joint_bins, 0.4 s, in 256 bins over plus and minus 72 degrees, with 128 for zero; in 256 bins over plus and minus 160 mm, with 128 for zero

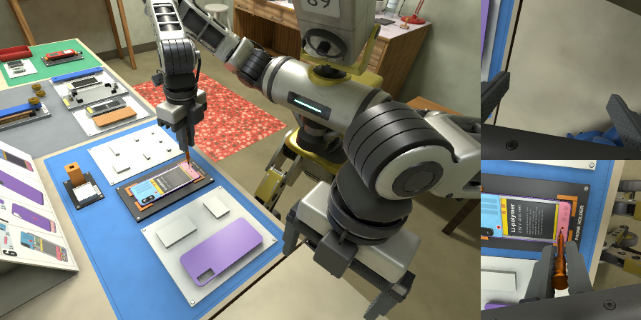R joints 141 42 -122 118 -56 80 140, 354 -164 105, 0 0 -100, -98 -20 0, 13. L joints 133 44 -114 88 -60 99 -141, 450 250 177, 0 0 -100, 0 100 0, 110. Torso joints 232. Base. Camera 661 275 523, -56 -49 -66, -68 73 4

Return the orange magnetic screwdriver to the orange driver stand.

120 133 139 112 124 144 47 0 128 128 128 128 128 128 128 255 129 128 128 128
